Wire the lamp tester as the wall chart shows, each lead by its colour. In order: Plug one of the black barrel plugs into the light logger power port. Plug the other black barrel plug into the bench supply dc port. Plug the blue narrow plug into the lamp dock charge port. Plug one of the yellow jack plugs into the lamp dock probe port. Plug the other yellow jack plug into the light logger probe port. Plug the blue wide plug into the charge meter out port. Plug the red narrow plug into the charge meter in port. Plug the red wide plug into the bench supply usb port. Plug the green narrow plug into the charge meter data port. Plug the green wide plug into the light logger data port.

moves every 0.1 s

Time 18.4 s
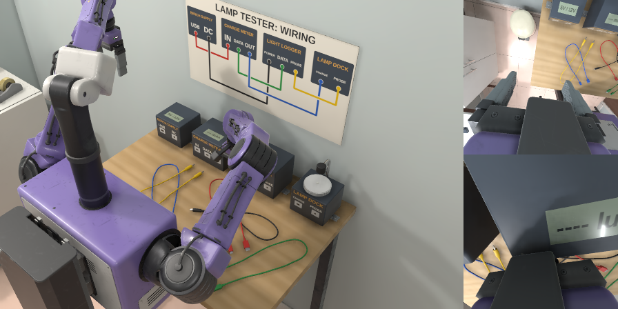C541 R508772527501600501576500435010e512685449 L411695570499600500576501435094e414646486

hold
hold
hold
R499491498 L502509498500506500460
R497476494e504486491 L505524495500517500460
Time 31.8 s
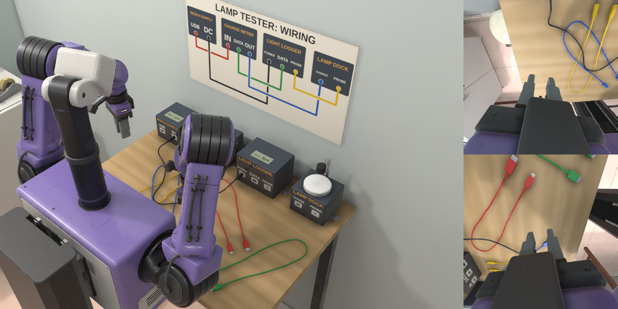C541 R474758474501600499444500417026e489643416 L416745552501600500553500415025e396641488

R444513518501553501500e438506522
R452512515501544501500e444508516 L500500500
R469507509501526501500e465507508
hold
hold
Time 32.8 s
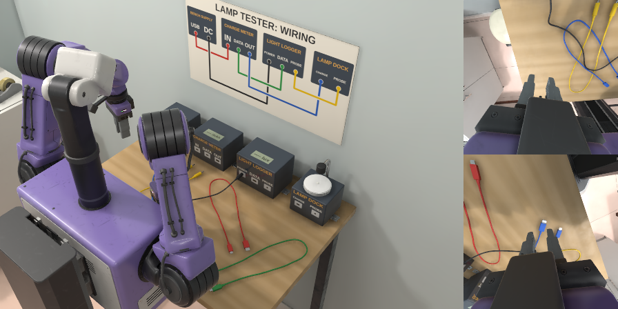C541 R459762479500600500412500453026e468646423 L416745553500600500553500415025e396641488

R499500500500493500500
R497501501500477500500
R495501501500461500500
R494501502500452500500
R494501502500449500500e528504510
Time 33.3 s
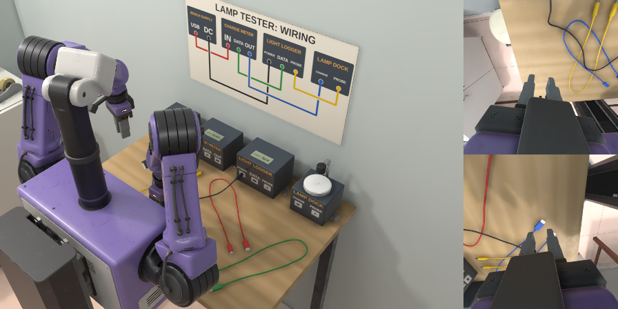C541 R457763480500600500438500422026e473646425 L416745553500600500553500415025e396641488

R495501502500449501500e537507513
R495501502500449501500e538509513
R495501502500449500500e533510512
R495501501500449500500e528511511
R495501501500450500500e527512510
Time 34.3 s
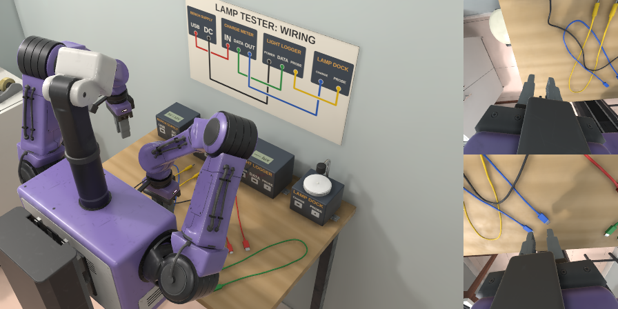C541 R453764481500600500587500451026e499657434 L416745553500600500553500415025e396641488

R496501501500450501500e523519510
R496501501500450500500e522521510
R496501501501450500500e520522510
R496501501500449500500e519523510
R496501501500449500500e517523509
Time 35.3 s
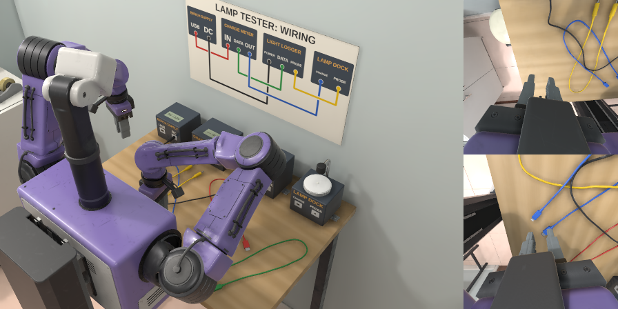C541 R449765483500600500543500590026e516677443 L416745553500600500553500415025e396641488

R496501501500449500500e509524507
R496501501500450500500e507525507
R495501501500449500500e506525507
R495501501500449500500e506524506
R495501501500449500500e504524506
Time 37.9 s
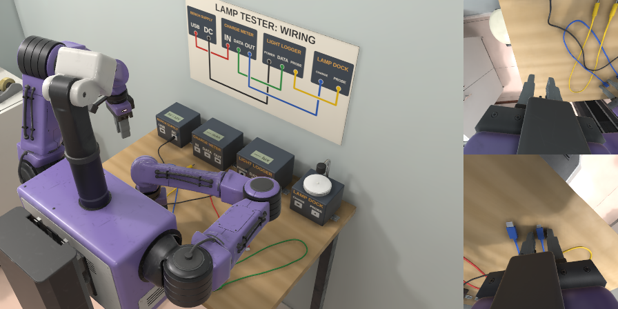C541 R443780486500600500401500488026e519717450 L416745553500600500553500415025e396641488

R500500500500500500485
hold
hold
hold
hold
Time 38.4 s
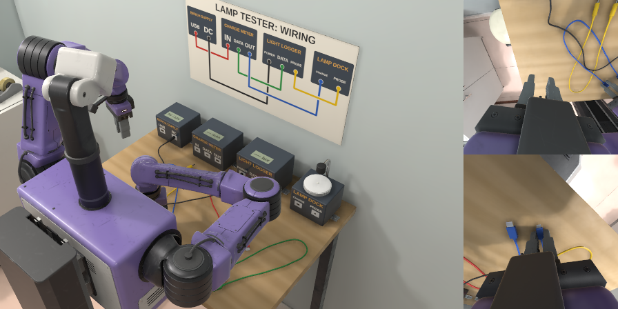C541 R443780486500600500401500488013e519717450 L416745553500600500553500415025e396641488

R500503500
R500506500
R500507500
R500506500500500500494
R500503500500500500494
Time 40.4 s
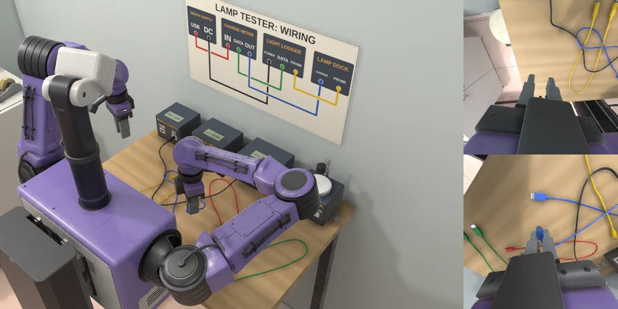C541 R475763485498600500476499597012e536693430 L416745553500600500553500415025e396641488

R540500500499551500500e512486475
R540500500500551500500e510486475
R540500500500551499500e508488477
R540500500500550499500e507489478
R540500500499550500500e506489479
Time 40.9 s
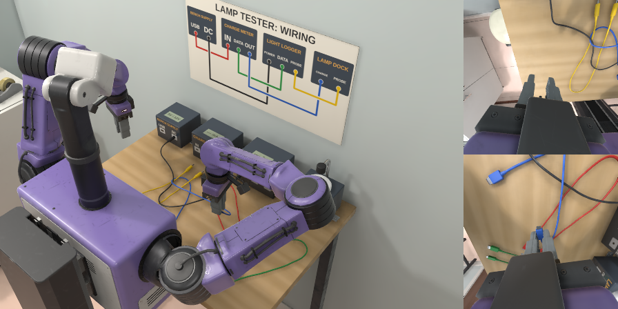C541 R493764485499600501555500584012e540688418 L416745553500600500553500415025e396641488

R540500500499551500500e505489480
R541500501500551500500e504490480
R542500501500551500500e503491482
R544500500500551500500e502492483
R546500500500551500500e502493484
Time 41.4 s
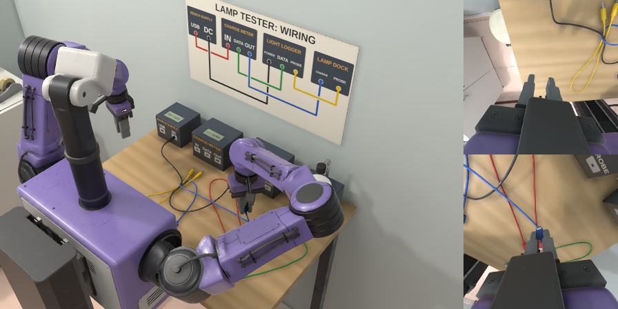C541 R513764484499600502599501516012e542683409 L416745552500600500553500415025e396641488

R548500500500551499500e501493486
R550501500500550499500e500494490
R554502501500549500500e500496492
R556505502500546500500e501500496
R548514506500533500500e502507504
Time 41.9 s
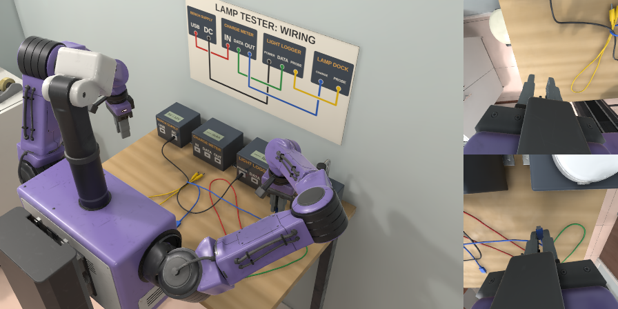C541 R537765484500600502582501442012e542682404 L416745552500600500553500415025e396641488

R535523511500517499500e502513513
R522523514
R514516514500501499500
R507507510
hold
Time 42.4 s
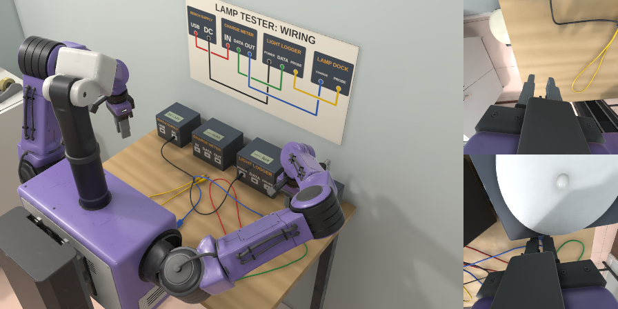C541 R546772489501600501576500435012e543686410 L416745553500600500553500415025e396641487

hold
hold
hold
hold
R501499502
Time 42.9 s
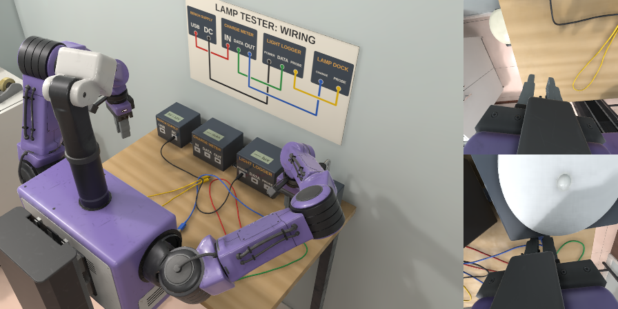C541 R546772489501600501576500435012e543686411 L416745553500600500553500415025e396641488

R503499504500499500500
R505499506
R505500507
R505500507
R506499508
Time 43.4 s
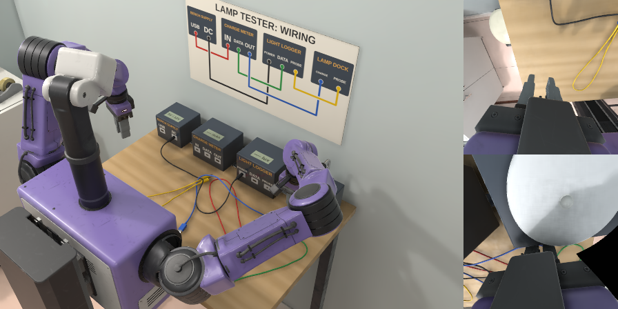C541 R548772491500600501576500436012e542687413 L416745552500600500553500415025e396641488

R507499508
R508499509
R508499509
hold
hold
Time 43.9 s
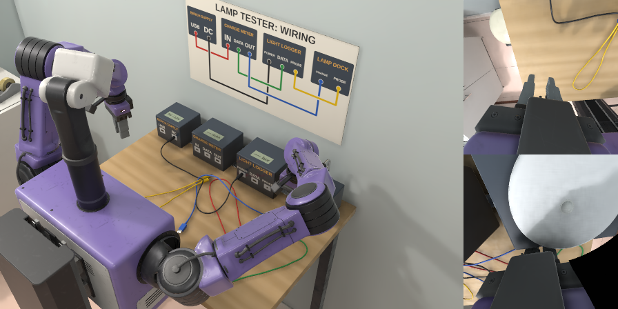C541 R548772492499600499577500436012e542688415 L415744552500600500553500415025e396641487

R503499503
R499499498
R498499498
R498499498
hold
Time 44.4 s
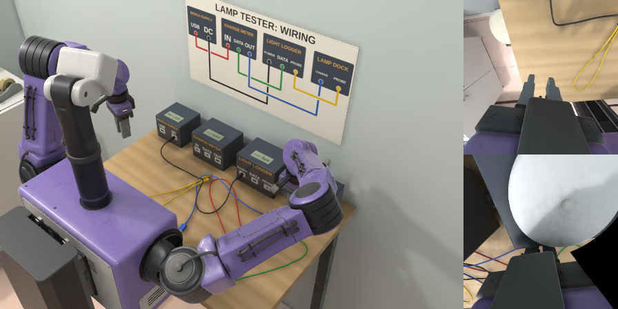C541 R548772492501600501576500436012e542686413 L416745553500600500553500415025e396641488

R498499498
Re502503497
hold
hold
hold
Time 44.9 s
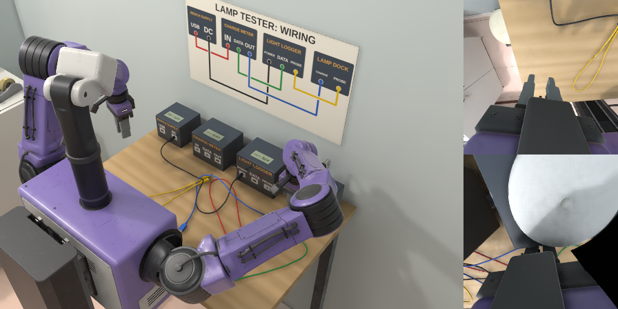C541 R548772492501600502576500436012e542687412 L416745553500600500553500415025e396641488

R497499496
R496499495
R494499493
R495499494
hold
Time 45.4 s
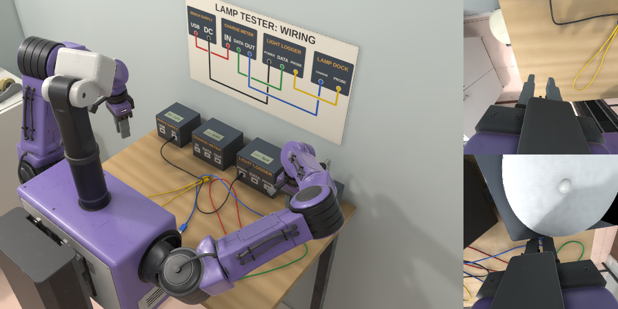C541 R546772490501600502576500436012e542687411 L416745552500600500553500415025e396641487

hold
hold
hold
R500499499
hold
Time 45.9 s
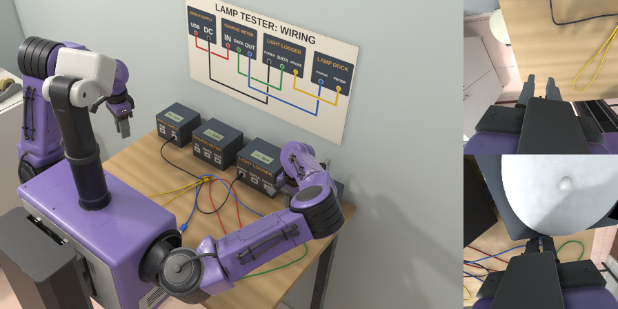C541 R546772489501600501576500436012e543686411 L416745552500600500553500415025e396641487

R501500501499500501500
R503500503496501503500
R505500506495501504500
R505500507
R505500507498500501500
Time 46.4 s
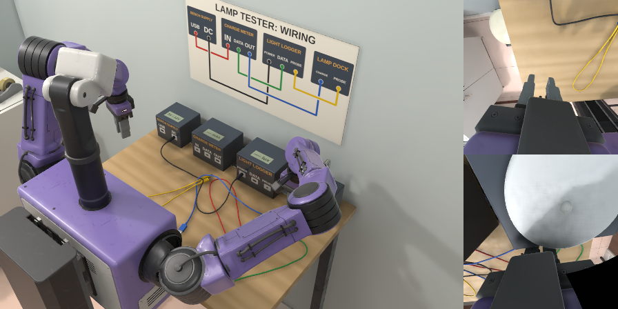C541 R548772491497600497576500435012e542688414 L416745553500600500553500415025e396641487

R506500507
R507500508
R509500510
R509500510
hold
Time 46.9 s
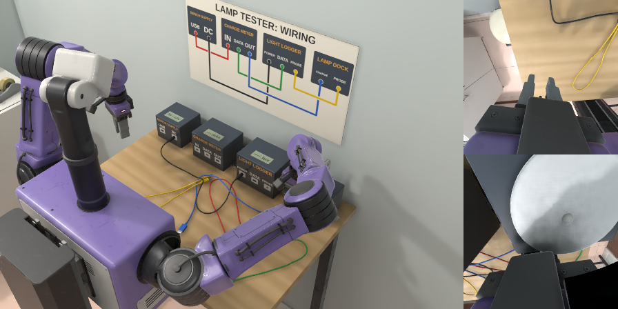C541 R548772492496600495576500435012e541689418 L415745552500600500553500415025e396641487

hold
hold
R503501502
R499501498
R498501497
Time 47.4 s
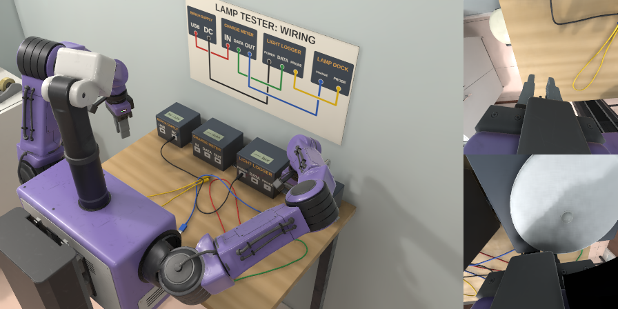C541 R548772492497600496576500435012e541688417 L416745553500600500553500415025e396641487

hold
hold
hold
R502500502
R505500505
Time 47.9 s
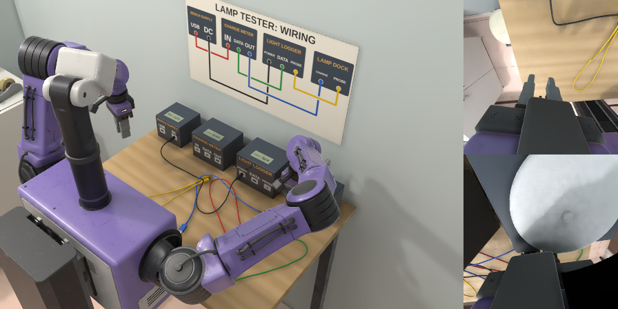C541 R548772492497600496576500435012e541688416 L416745553500600500553500415025e396641488

R507500508
R509500510e500507506
Re501505502
hold
hold
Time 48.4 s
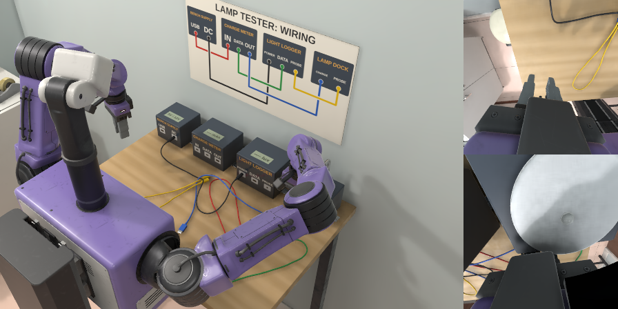C541 R548772492496600495576500435012e541690418 L415744551501600500553500415025e396641488

hold
hold
R503501504
R499501499
R498501498
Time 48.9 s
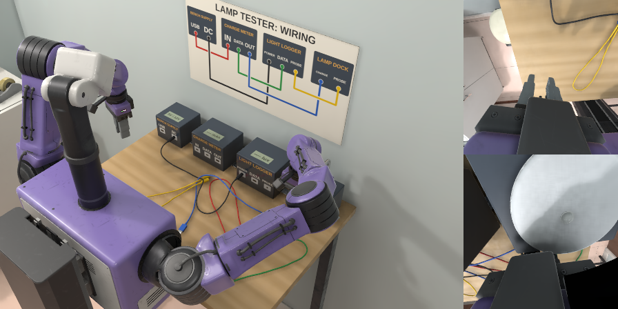C541 R548772492496600495576500435012e541689417 L416745552500600500553500415025e396641488

hold
hold
hold
R499500498
L501500499500500500495
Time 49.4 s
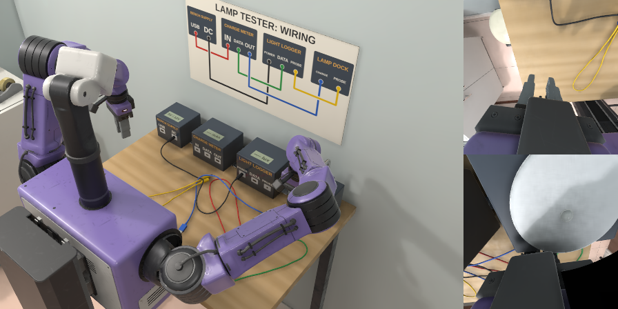C541 R548772492497600496576500435012e542688416 L416745553500600500553500415025e396641488

L510506491500502500500
L521513480500504500500
L532519469500507500500
L539522464500510500500
L543525461500512500500e522504492
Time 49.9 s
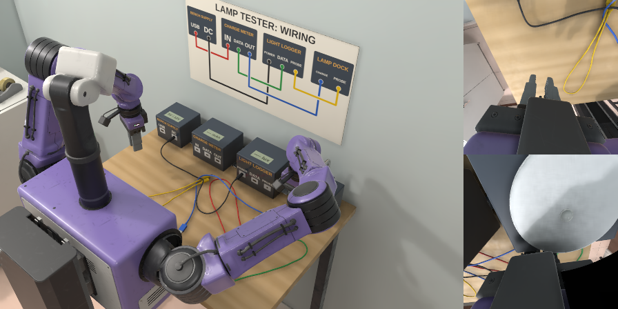C541 R548772492497600497576500435012e542688416 L428752541499600500544500410020e401641485

L544526460500513500500e523506493
L544525461500513499500e524507494
L542525462500512499500e523508496
L537522466500510499500e520507498
L531518471500507499500e513506504
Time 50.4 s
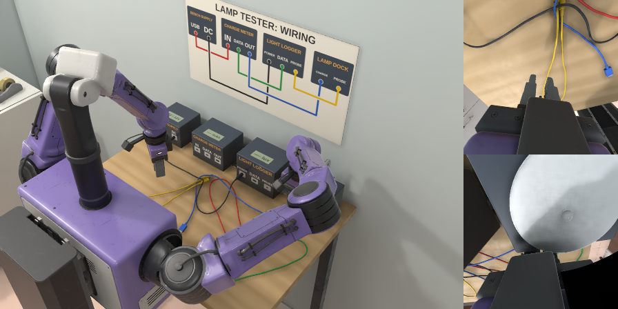C541 R548772492497600497576500435012e542688416 L447764524499600500527500404020e412644482

L520510482500504499500e505503506
hold
hold
hold
L499500499
hold
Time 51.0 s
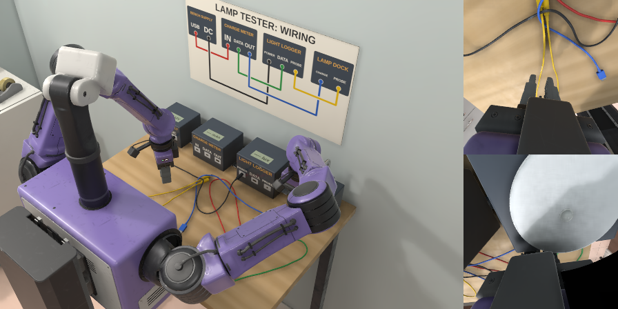C541 R548772492497600497576500435012e542688416 L450766521500600500525500403020e413645484

L498505498
L496514497500501500500
L494524496500502500500
L493529497
L494528497
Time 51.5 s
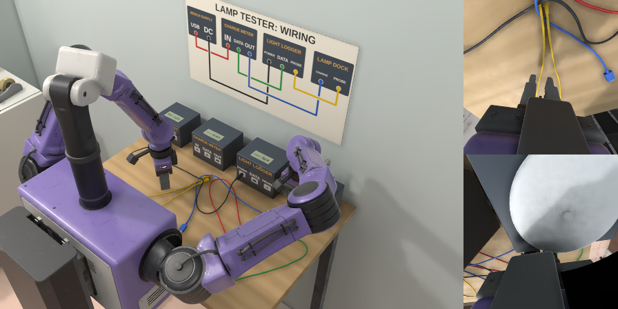C541 R548772492497600497576500435012e542688416 L449774520500600500523500403020e417648488

L496523498
L498517498
L499510499
hold
hold
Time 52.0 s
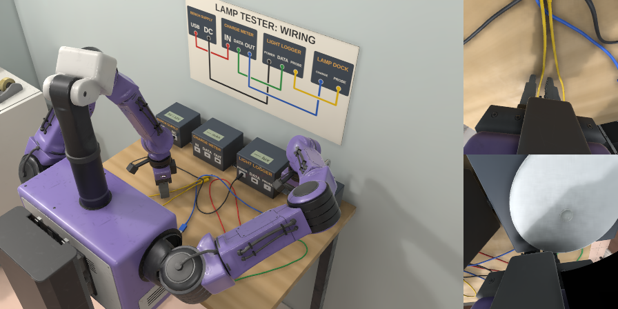C541 R548772492497600497576500435012e542688416 L448781520500600500523500403020e420651492

L500499499500501500500
L500499499500501500479
hold
hold
hold
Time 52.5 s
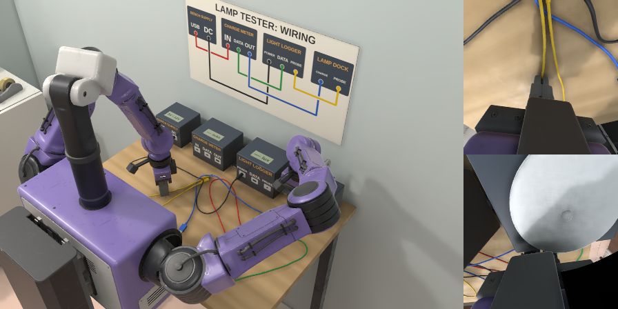C541 R548772492497600497576500435012e542688416 L448781520500600500522500402003e420651492

L496499498
L488499495500500502500
L479498492499500503500
L472497490499500505500
L469497490499500505500
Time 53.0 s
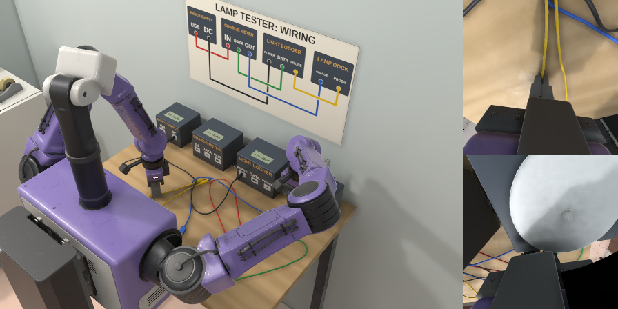C541 R548772492497600497576500435012e542688416 L440780517496600499522500402003e418650491

L467498490499500506500
L467499491498500506500
L466500493498500507500
L468500494498500506500
L472501495499500505500
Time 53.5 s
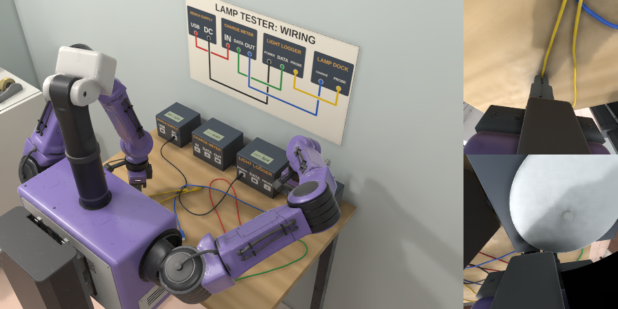C541 R548772492497600497576500435012e542688416 L425780514487599497522500402003e416648489

L479500497
L488500498500500502500
R499500498500500500512 L495500499500500501518
L499500499
hold
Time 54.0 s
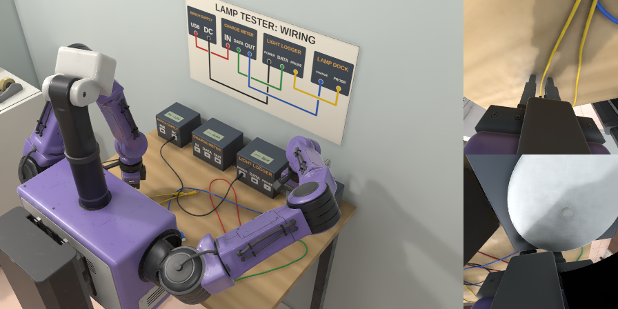C541 R548772492497600497576500435024e542688415 L421780514484599496522500402021e415648489

hold
R498494499 L501494501
R495479496 L503480502
R485469496 L503467506500498499500e480485474
R469469499 L500458515501496498500
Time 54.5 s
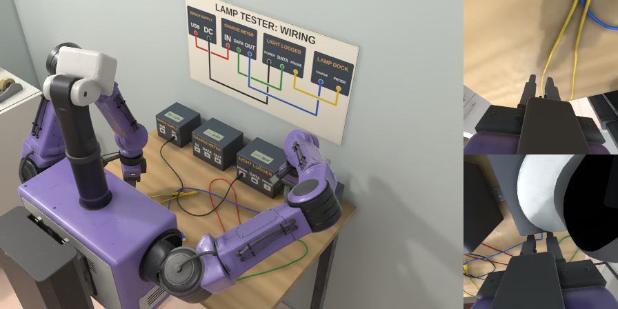C541 R545765491497600497576500435024e541685413 L422772515485599496523500403021e411645484

R454479504500500500497e491484505 L495459526501494497500
R445491510500501500500e488486513 L489465538501492496500
R442500514500501500500e486490519 L484472546501490496500
R441504515500501500500e484491523 L481476549501489496500
R441504514501501500500e482492525 L480477549502489496500
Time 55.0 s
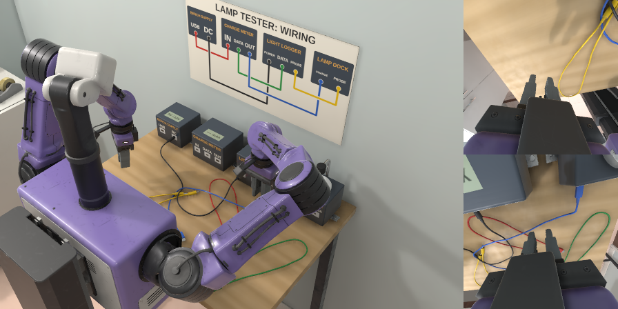C541 R520762497498600497575500434021e535678419 L416757534492600496537499407021e400641483

R441503513e480492526 L480477548502489496500
R441503513501501500500e478494527 L480478548503489496500
R441503514501501500500e475495528 L481478548503489496500
R441504514501502499500e473496529 L482480544503491497500
R441504514 L485482538502494498500
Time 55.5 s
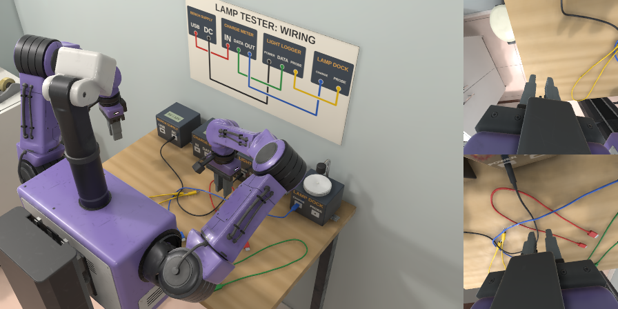C541 R493763504499600498574499432021e525675432 L408747555499600499551500414021e393641490

R442504513501501500500 L488487527501496499500
R442504513501501500500
R442504513e465503526 L498498505
R442503514501501500500e464506525
R446503513e466507522
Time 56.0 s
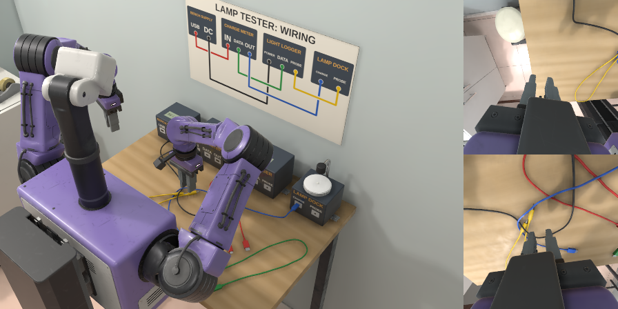C541 R466765511500600499572499431021e509675446 L406745561500600500554500416021e392642494

R454502511e469505517
R467502507501500500500e477504511
R483501504 L500500499
hold
hold
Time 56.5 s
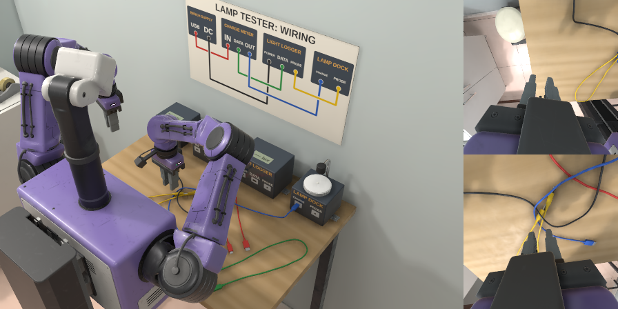C541 R455766514500600500572500431021e499677451 L406745561500600500554500416021e392642494

hold
R500500500
R506498497500501500500 L504502495500501500500
R519494490 L514507484500503500500
R534490482500502500500 L526513472500506500500
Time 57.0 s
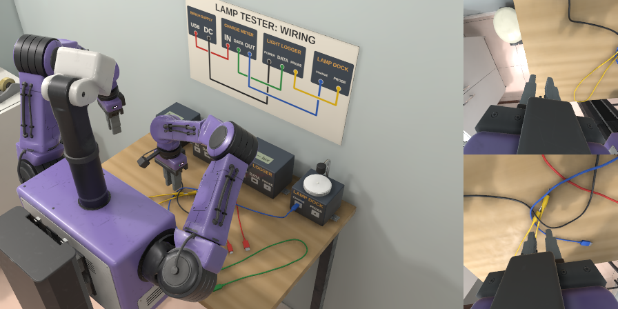C541 R458765512500600500572500430021e501675450 L409747557500600500552500414021e392642493

R546487476500503500500e536484472 L535517462501509500500
R552485473500505500500e540485467 L539519458501512500500
R554485472500505500500 L540521456500513500500
R553485472500505500500 L539521456499514500500
R553485472499505500500e533489458 L539522456499514499500
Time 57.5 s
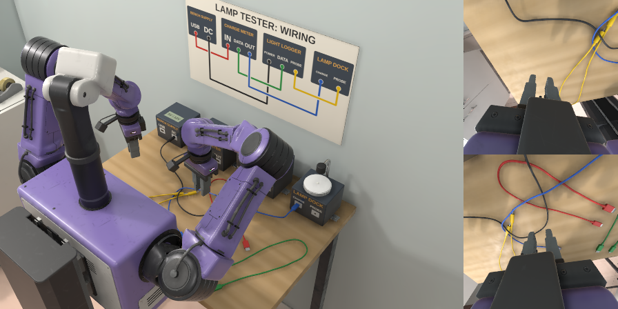C541 R482758499500600501567501425021e517668434 L426756538499600500534500406021e399641486

R553485472499505500500e531493457 L539521456500514499500
R554485472499505500500e529496456 L540521456500513499500
R550486474e524497459 L537519460500511500500
R543488477499503499500e519499465 L532517465499509499500
R531492484499502499500 L523512475499506499500
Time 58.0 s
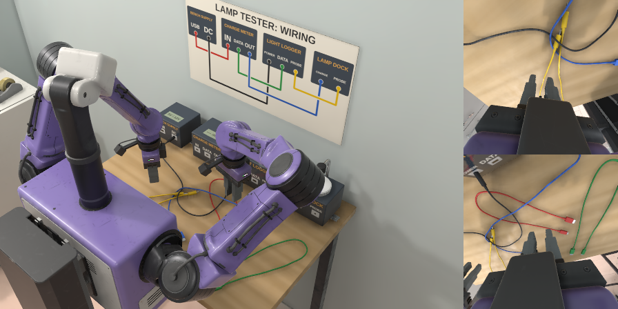C541 R504752486499600501562501421021e530666414 L442765519499600500516501401021e408643482

R516496492 L512507487
L504502496
L501500500
R500500500
hold
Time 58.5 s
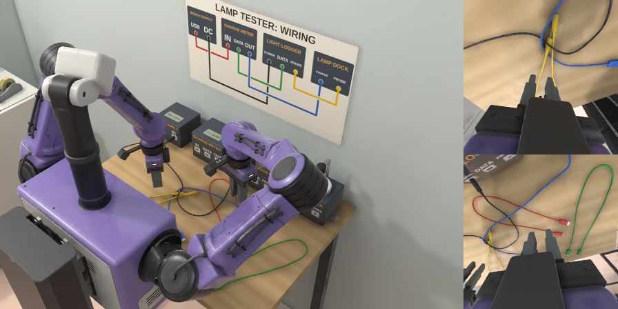C541 R506751485500600500561500421021e531666411 L444766517500600500515500401021e409643482

hold
L498511499500502500500
L495522499500504500500
L493530498500505500500
L494530498500504500500
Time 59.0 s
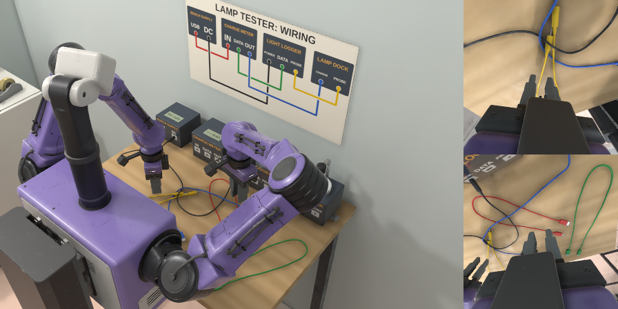C541 R506751485500600500561500421021e531666411 L443774516500600500510500401021e412645486

L496525498
L498519499501501500500
L499512500
L499507500
hold
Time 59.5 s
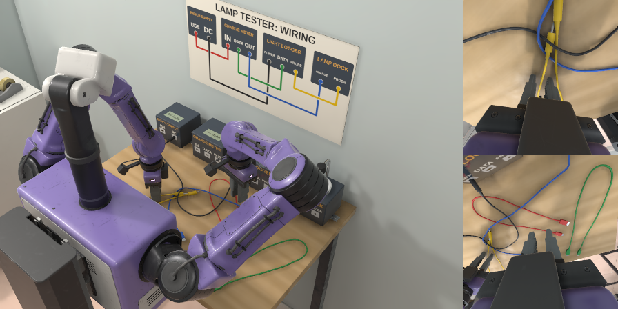C541 R506751485500600500561500421021e531666411 L442781516500600500509500400021e417649492

L500501500500500500479
hold
hold
hold
L499499500
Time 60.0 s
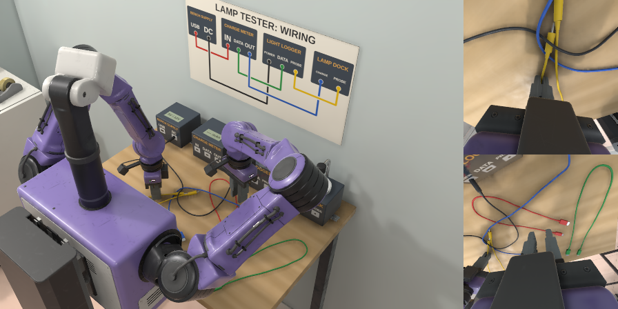C541 R506751485500600500561500421021e531666411 L442781516500600500509500400003e417650492

L494494499499500503500
L489488498499500507500
L484482498498500512500
L482477499498500516500e502495477
L481475500498500518500e500496482
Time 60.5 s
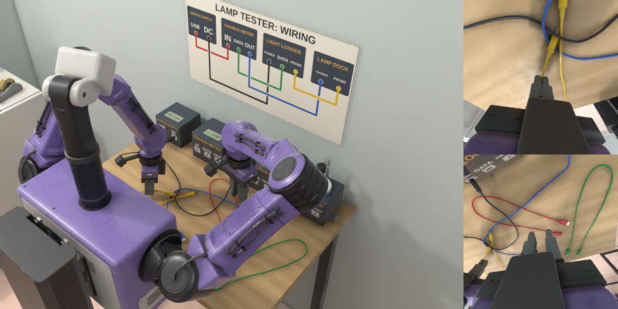C541 R506751485500600500561500421021e531666411 L436774516484599499509500400003e417647485

L482473501498500519500e498497488
L483473502498500518500e496497494
L485472505498499515500e492496500
L484480512499494507500e483494512
L482489521500487497500
